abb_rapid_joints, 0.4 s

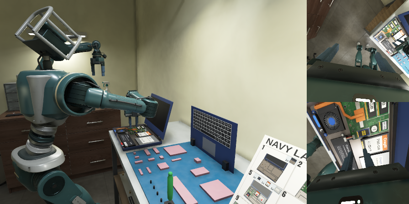R joints 71 31 -78 96 -106 91 4, 472 -107 80, 3 4 -100, 86 -52 0, 30. L joints 142 37 -124 80 -52 99 -146, 472 250 406, 0 0 -100, 0 -100 0, 110. Torso joints 406. Base. Camera -332 -921 490, 76 61 -21, 62 -78 -1
T_ROB_R: MoveAbsJ [71.1,31.3,-78.2,96.3,-106.1,90.5,4.0], vmax, fine, tool0;
T_ROB_R: g_MoveTo 30.5;
T_ROB_L: MoveAbsJ [141.6,36.9,-123.6,80.2,-51.9,98.8,-145.8], vmax, fine, tool0;
T_ROB_L: g_MoveTo 110.0;
Set_torso [406.0];
Set_base [0.0,0.0,0.0];

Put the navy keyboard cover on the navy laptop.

T_ROB_R: MoveAbsJ [71.8,50.6,-70.9,106.6,-99.5,88.7,-1.7], vmax, fine, tool0;
T_ROB_L: MoveAbsJ [141.6,36.9,-123.6,80.3,-52.0,98.8,-145.8], vmax, fine, tool0;
Set_base [-0.1,-0.1,0.0];
